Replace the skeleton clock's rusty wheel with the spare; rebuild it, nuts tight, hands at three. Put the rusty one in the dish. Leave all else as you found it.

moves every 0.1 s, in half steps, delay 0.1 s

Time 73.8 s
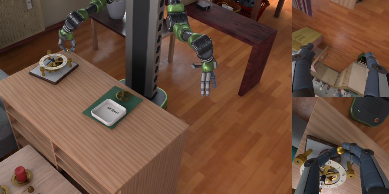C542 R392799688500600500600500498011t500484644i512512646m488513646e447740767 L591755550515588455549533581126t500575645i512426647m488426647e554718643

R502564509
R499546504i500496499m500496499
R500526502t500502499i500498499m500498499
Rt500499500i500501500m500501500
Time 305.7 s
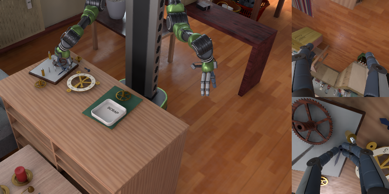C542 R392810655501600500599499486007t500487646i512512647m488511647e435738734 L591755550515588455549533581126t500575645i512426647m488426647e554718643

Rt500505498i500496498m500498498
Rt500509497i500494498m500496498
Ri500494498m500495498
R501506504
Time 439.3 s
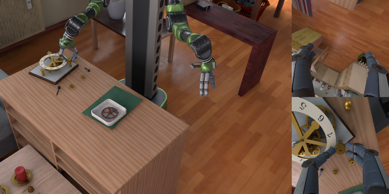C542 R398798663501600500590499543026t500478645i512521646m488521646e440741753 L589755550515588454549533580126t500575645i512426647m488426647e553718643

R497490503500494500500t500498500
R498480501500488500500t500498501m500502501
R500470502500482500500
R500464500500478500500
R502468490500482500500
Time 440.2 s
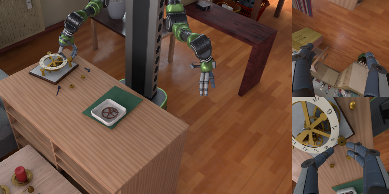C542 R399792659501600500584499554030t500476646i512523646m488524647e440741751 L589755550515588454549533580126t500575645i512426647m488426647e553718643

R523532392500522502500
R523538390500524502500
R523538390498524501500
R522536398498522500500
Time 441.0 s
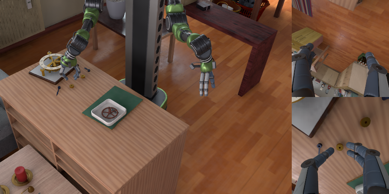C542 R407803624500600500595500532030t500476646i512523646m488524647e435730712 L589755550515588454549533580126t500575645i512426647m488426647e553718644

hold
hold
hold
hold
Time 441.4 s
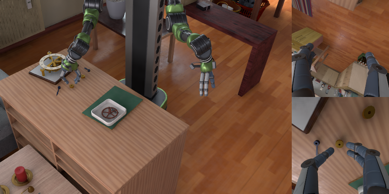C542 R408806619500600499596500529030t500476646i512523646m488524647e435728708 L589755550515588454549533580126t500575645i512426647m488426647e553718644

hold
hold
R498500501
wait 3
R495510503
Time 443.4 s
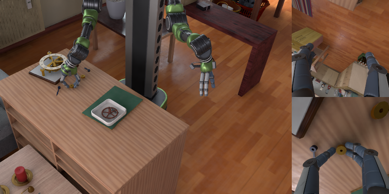C542 R407815620500600500596500528022t500480646i512520647m488520647e434726704 L589755550515588454549533580126t500575645i512426647m488426647e553718644

Rt500501500i500494500m500499500
Rt500503499i500498499m500497499
Rt500507497i500496498m500495498
Rt500511496i500494497m500492497
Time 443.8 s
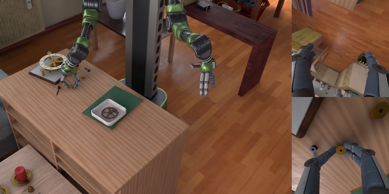C542 R407814620500600500596500528018t500481646i512516647m488518647e434726704 L589755550515588454549533580126t500575645i512426647m488426647e553718644

Rt500510497m500493498
hold
Rt500508497
hold
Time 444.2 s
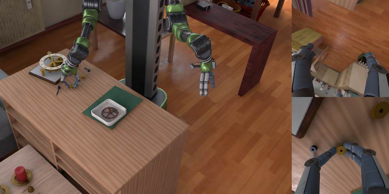C542 R407815620500600500596500528016t500483645i512516647m488518647e434726704 L589755550515588454549533580126t500575645i512426647m488426647e553718644

hold
R495482505500498500500
R486466509500496500500t500509497i500493498m500492498
R461454520498488500500m500491497
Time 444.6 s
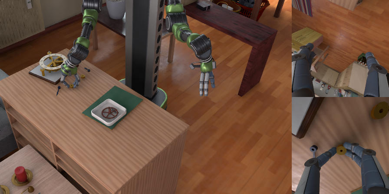C542 R407814620500600500596500528016t500483645i512516647m488518647e434726705 L589755550515588454549533580126t500575645i512426647m488426647e553718644

R435452532499478498500
R414450542500472498500
R403444545500470500500
R401440545500468500500
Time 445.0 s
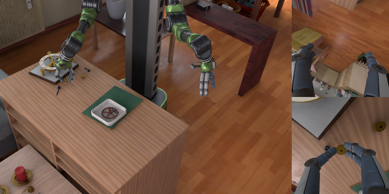C542 R399807623500600500593500537016t500484645i512516647m488518647e431731714 L589755550515588454549533580126t500575645i512426647m488426647e553718644

R399442546500468500500
R399446546500466502500
R398456548500466502500
R406466544500468502500
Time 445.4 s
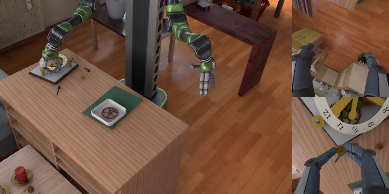C542 R379796632501600500583499556016t500484645i512516647m488518647e427734721 L589755550515588454549533580126t500575645i512426647m488426647e553718644

R417478538500474500500
R442496528500482500500
R467510517500490500500
R488512509
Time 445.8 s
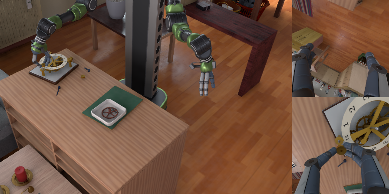C542 R364791638500600500572500570016t500484645i512516647m488518647e422734724 L589755550515588454549533580126t500575645i512426647m488426647e553718644

hold
hold
hold
R500502502
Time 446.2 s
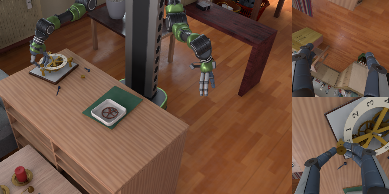C542 R362793639500600500571500571016t500484645i512516647m488518647e421734725 L589755550515588454549533580126t500575645i512426647m488426647e553718644

R500506502
R500510502
R500512502500498500500
R500512500
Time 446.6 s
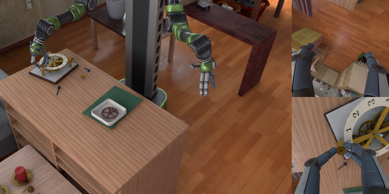C542 R362794639500600500571500571016t500484645i512516647m488518647e421734724 L589755550515588454549533580126t500575645i512426647m488426647e553718644

R498512500
R500512502
R499512504
R500510502
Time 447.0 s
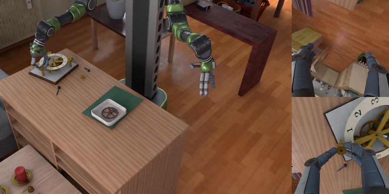C542 R362797639500600500570500571016t500484645i512516647m488518647e421733724 L589755550515588454549533580126t500575645i512426647m488426647e553718644

hold
R500498502i500492497
hold
hold
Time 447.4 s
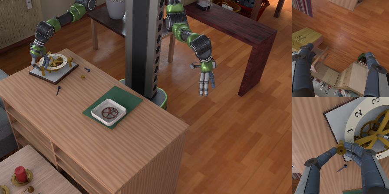C542 R362797639500600500570500571016t500484645i512516647m488517647e421733724 L589755550515588454549533580126t500575645i512426647m488426647e553718644

hold
hold
hold
R500500502500538500500t500511496i500491497m500490497
R500500502500574500500t500515494i500487495m500487495
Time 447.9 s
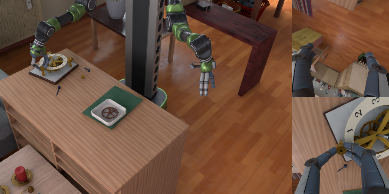C542 R362797639500600500571500571016t500484645i512516646m488517647e421733724 L589755550515588454549533580126t500575645i512426647m488426647e553718644

R500500502500600500500t500516493i500487495m500486495
R500498502500606502500
R500498502500608502500
R501498502500608502500
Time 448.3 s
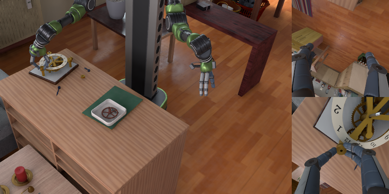C542 R362797639501600500598499519015t500484645i512515646m488517646e420731719 L589755550515588454549533580126t500575645i512426647m488426647e553718644

R501498502500608502500
R501498502502608500500
R500498502502608500500
R500498502502602500500t500512496i500490497m500490497
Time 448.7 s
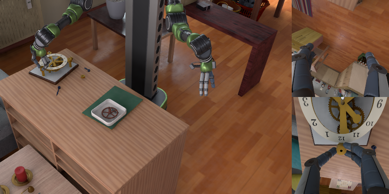C542 R362797640500600500589500455015t500484645i512515646m488516646e417725709 L589755550515588454549533580126t500575645i512426647m488426647e553718644

R501498502500570500500t500504499i500497499m500497499
R500498502500526500500t500499500i500501500m500501500
R500498500500464500500t500498500i500502500m500502500
R500500500500412500500t500498500i500504500m500503500
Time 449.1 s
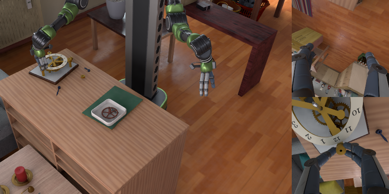C542 R362797639500600500568500427018t500482646i512516646m488518646e412718701 L589755550515588454549533580126t500575645i512426647m488426647e553718644

R500500502500380500500t500497499i500504500m500505500
R500500502500368500500t500495499i500506500m500505500
R500498502500366500500t500495499m500504500
R500498502500368500500t500503500i500496500m500496500
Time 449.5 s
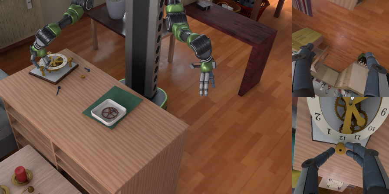C542 R362797639501600500599499490028t500477645i512521646m488522646e418727711 L589755550515588454549533580126t500575645i512426647m488426647e553718644

R500498502498372500500t500503501i500495500
R497500503498378501500
R497498503498412501500t500504500i500497500m500496500
R495498503498458501500t500503499i500498499m500498499
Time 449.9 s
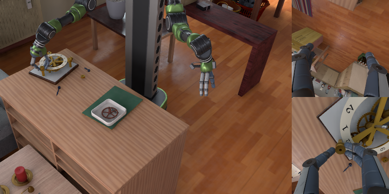C542 R362797639501600501578499563022t500479646i512518647m488518646e421733722 L589755550515588454549533580126t500575645i512426647m488426647e553718644

R497498503498520500500t500508497i500493498m500495498
R499500504500572500500t500510495i500490496m500493497
R499498504500608500500t500508497i500492497m500494498
R499498504500626502500t500509497i500492497m500494498
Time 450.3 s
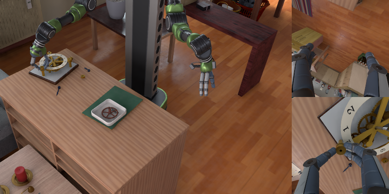C542 R362798639501600500587499550016t500482644i512516646m488515645e421733723 L589755550515588454549533580126t500575645i512426647m488426647e553718644

R499498504500632502500t500510497m500494498
R499498504501634502500t500511496i500491497m500493498
R499496504502634500500t500513495i500489496m500491497
R501496504502634500500
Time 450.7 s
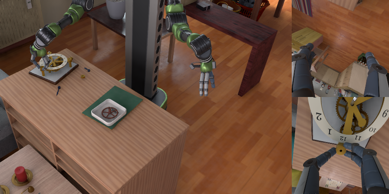C542 R362798639501600499598499481016t500483644i512516646m488515645e419728712 L589755550515588454549533580126t500575645i512426647m488426647e553718644

R501496504502606500500t500506498i500495499m500496499
Rt500499500i500501500m500501500
R500496502502492500500t500498500i500502500m500502500
R500498502500430498500t500497500i500503500m500503500
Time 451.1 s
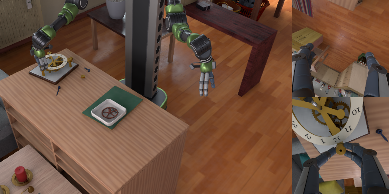C542 R362798639500600500566500425017t500482644i512517646m488515646e413718701 L589755550515588454549533580126t500575645i512426647m488426647e553718644

R500498502500390498500t500497500i500503500m500504500
R499498504500372500500i500503500
R500500502500368500500t500498500
R500500502498366500500t500498501i500500501m500501501
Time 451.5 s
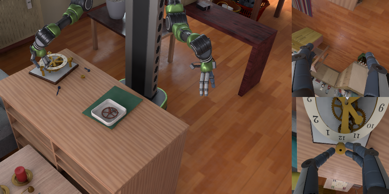C542 R362797639501600501598499481025t500478644i512521646m488519646e418726710 L589755550515588454549533580126t500575645i512426647m488426647e553718644

R500500502498368500500t500503501i500496500m500497501
R500500502498374501500t500503501
R498498501498396501500t500504500i500496500m500496500
R498498501498438501500i500498500m500499500
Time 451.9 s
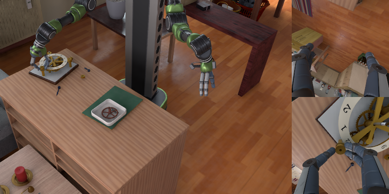C542 R362798639501600501582499557021t500480646i512518647m488518647e421732721 L589755550515588454549533580126t500575645i512426647m488426647e553718644

Rt500507497i500494498m500495498
Rt500512495i500488496m500491497
Rt500510496i500490496m500492497
Ri500490497
hold
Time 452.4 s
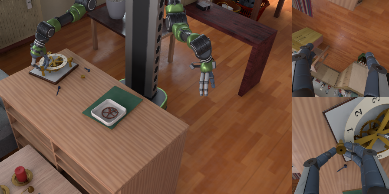C542 R362798639500600500570500571016t500483644i512518647m488515646e421733724 L589755550515588454549533580126t500575645i512426647m488426647e553718644

Rm500493498
R499498504500520500500
R499498504500560500500
R499498504500596500500
R499498504500620500500
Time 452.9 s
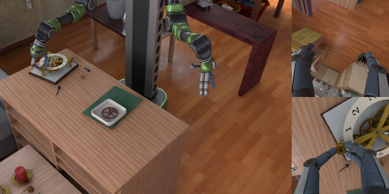C542 R362797639501600500579499561015t500483644i512517646m488515646e421733723 L589755550515588454549533580126t500575645i512426647m488426647e553718644

R499498506500630502500t500510497
R499498504500634502500
R499498504501634502500t500511496m500493497
R501498504502634500500t500513495i500489496m500491497
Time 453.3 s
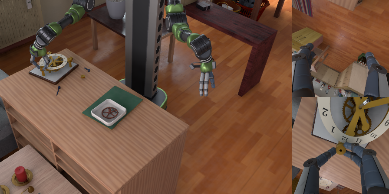C542 R362798639501600500600499500015t500483644i512517646m488514646e419728713 L589755550515588454549533580126t500575645i512426647m488426647e553718644

R501496506502618500500t500509497i500493498m500494498
R501496506500576500500t500502500i500498500m500499500
R501496504500520500500t500499500i500501500m500501500
R501498502500454500500t500497500i500502500m500502500
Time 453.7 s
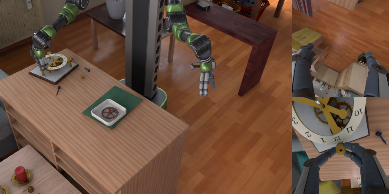C542 R362798639500600500571500430016t500483644i512517647m488514646e413718701 L589755550515588454549533580126t500575645i512426647m488426647e553718644

R501498502500404500500t500497500i500503500m500504500
R500498502500376500500t500495500i500505500m500507500
R498498501500368500500t500495500m500508500
R498500501500366500500t500495500
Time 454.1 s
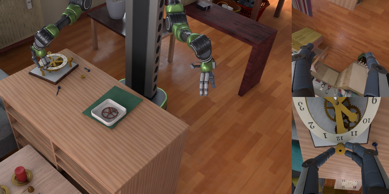C542 R362797639501600500593499463024t500478645i512520647m488519646e417725709 L589755550515588454549533580126t500575645i512426647m488426647e553718644

R498500501498368501500t500503501i500494500m500496501
R500498502498372501500t500504501i500494500m500496501
R498498501498382501500i500494499m500496500
R498498501498420501500t500505500i500497500m500496500
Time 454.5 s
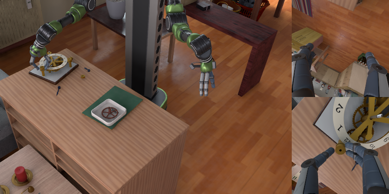C542 R362797639501600501590499543025t500477646i512519647m488520647e421732721 L589755550515588454549533580126t500575645i512426647m488426647e553718644

R498498501498470501500t500504499i500496499m500496499
R497498503498532500500t500509496i500491497m500492497
R499498504500580500500t500509496i500490496m500493497
R499498504500614500500t500505498i500493498m500496499
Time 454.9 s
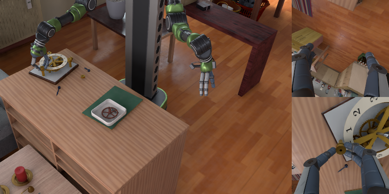C542 R362797639500600500575500566017t500482645i512517647m488516646e421733724 L589755550515588454549533580126t500575645i512426647m488426647e553718644

R499498504500628500500t500508497i500492497m500495498
R499496504500632502500t500511496i500491497m500493498
R499496504501634502500t500513495i500489496m500492497
R499496504502634500500t500514494i500488495m500491496
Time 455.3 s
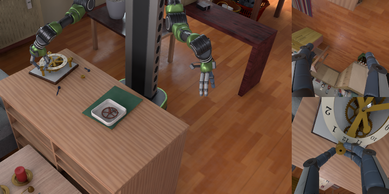C542 R362798639501600499600499498016t500482644i512516646m488515645e420729715 L589755550515588454549533580126t500575645i512426647m488426647e553718644

R499496504502632500500t500510496i500492497m500494498
R501496504502596500500t500504499i500497499m500498499
R501496504502546500500t500499500i500501500m500501500
R500496502500478500500t500498500i500502500m500502500
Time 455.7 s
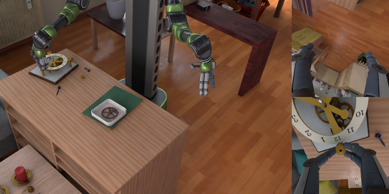C542 R362798639500600500570500429016t500482644i512516646m488515645e413719701 L589755550515588454549533580126t500575645i512426647m488426647e553718644

R500498502500420500500t500497500i500503500m500503500
R500498502500384500500t500496500i500504500m500504500
R499498504500370500500m500504500
R500498502498366500500t500498500
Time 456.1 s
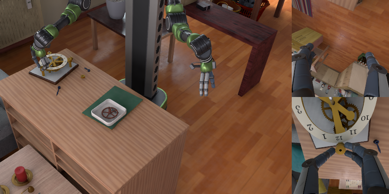C542 R362797639501600500590500456023t500478645i512519646m488518646e416724707 L589755550515588454549533580126t500575645i512426647m488426647e553718644

R500500502498366500500t500500501i500498500m500500501
R498500501498370501500t500503501i500495500m500497501
R498500501498376501500
R498498501498404501500t500505500m500497500
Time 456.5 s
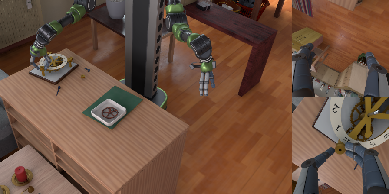C542 R362797639501600501596499527026t500477645i512520646m488520646e421732720 L589755550515588454549533580126t500575645i512426647m488426647e553718644

Rt500502499m500499499
Rt500506498i500494498m500496499
Rt500511495i500490496m500492497
Rt500509496
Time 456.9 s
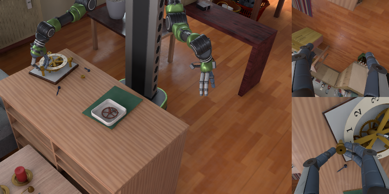C542 R362797639500600500571500571019t500481645i512518647m488517646e421733724 L589755550515588454549533580126t500575645i512426647m488426647e553718644

Rt500509497i500490497m500492498
hold
hold
hold
R499498504500542500500
